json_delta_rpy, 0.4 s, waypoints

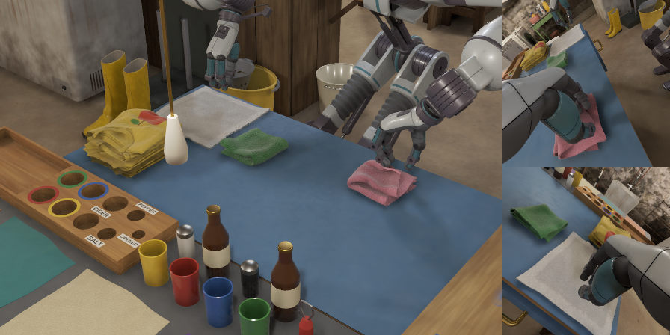R 608 5 881, 0 0 -100, 94 35 1, 10, tips 21 43 153, 29 74 154, 6 73 154. L 508 580 853, -2 1 -100, -30 95 2, 29, tips 21 -34 153, 30 -84 154, 6 -83 154. Base. Camera 1669 1528 1805, -50 -67 -55, -79 62 -3

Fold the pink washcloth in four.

{"right": {"position": {"x": -0.1, "y": -0.1, "z": 0.1}, "grip": 0.09, "thumb": {"thumb_x": 0.3, "thumb_y": 0.4, "thumb_z": 0.1}, "index": {"index_x": 0.0, "index_y": 0.1, "index_z": 0.0}, "middle": {"middle_x": 0.0, "middle_y": 0.2, "middle_z": 0.1}}, "left": {"position": {"x": 2.4, "y": 5.7, "z": -17.4}, "rotation": {"roll": -0.3, "pitch": -0.2, "yaw": 5.0}, "grip": 0.25, "thumb": {"thumb_x": 0.0, "thumb_y": 1.0, "thumb_z": 0.0}, "index": {"index_x": 0.0, "index_y": 0.0, "index_z": 1.0}, "middle": {"middle_x": 0.0, "middle_y": -1.0, "middle_z": 0.0}}}
